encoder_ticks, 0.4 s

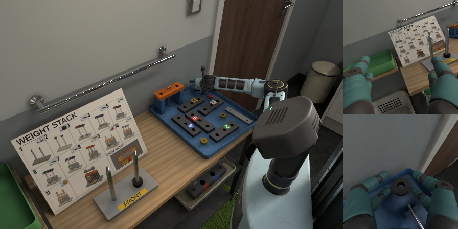R joints 73 98 -87 89 -140 51 -14, 435 -740 41, 40 -69 -60, -87 -50 0, 43, tips 19 -30 131, 19 29 131, -19 30 131, -19 -29 131. L joints 4 20 45 129 -89 83 -142, 443 320 207, 77 -63 -7, -62 -72 -32, 112, tips 19 66 131, 19 -66 131, -19 -66 131, -19 66 131. Torso joints 471. Base. Camera 190 451 871, 24 -71 -66, -94 -34 3
2884,3168,1057,3065,451,2628,1892,43,19,-30,131,19,29,131,-19,30,131,-19,-29,131,2098,2273,2561,3514,1033,2990,433,112,19,66,131,19,-66,131,-19,-66,131,-19,66,131,471,0,0,2048

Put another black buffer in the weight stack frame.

2878,3154,1053,3039,450,2611,1893,43,19,-30,131,19,30,131,-19,30,131,-19,-30,131,2098,2273,2561,3514,1033,2990,433,112,19,66,131,19,-66,131,-19,-66,131,-19,66,131,471,0,0,2048
